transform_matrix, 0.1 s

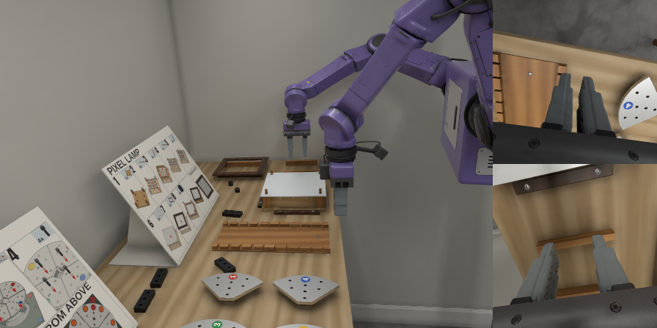R 586 -226 101, 0 0 -100, 99 16 0, 40. L 380 260 131, 0 0 -100, -17 99 0, 12. Base. Camera 294 1060 531, 34 -88 -33, -94 -33 -8
right matrix: -0.163 0.987 0.000 0.586 0.987 0.163 0.001 -0.226 0.001 0.000 -1.000 0.101; gripper: 0.040
left matrix: -0.986 -0.168 0.005 0.380 -0.168 0.986 -0.001 0.260 -0.005 -0.002 -1.000 0.131; gripper: 0.012
base: 0.000 0.000 0.000

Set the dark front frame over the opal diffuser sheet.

right matrix: -0.163 0.987 -0.003 0.587 0.987 0.163 0.002 -0.226 0.002 -0.003 -1.000 0.100
left matrix: -0.986 -0.169 0.003 0.382 -0.169 0.986 -0.001 0.260 -0.003 -0.001 -1.000 0.130
base: 0.048 0.000 -0.001
